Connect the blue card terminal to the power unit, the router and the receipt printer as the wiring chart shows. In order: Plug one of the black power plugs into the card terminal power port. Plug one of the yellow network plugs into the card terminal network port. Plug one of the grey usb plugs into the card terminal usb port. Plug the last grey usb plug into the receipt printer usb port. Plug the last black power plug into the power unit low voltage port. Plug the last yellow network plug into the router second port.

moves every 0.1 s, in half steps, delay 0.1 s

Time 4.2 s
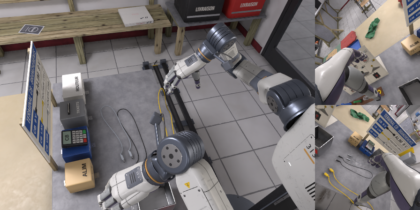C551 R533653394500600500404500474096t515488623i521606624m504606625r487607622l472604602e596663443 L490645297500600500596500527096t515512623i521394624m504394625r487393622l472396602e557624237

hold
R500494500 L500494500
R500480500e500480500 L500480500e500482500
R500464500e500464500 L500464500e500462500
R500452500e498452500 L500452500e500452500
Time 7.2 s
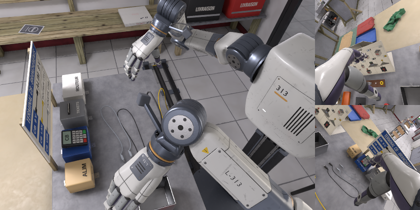C551 R494638402500600500423500436096t515488623i521606624m504606625r487607622l472604602e529648474 L495631295500600500577500564096t515512623i521394624m504394625r487393622l472396602e582610271

B468433568
B464435568
B462438567
B459440567
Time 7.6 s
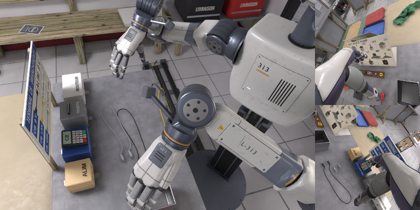C551 R483639406500600500437500422096t515488623i521606624m504606625r487607622l472604602e503648483 L505631302500600500563500578096t515512623i521394624m504394625r487393622l472396602e596610296

B457444566
B456448563
B456454560
B456458558
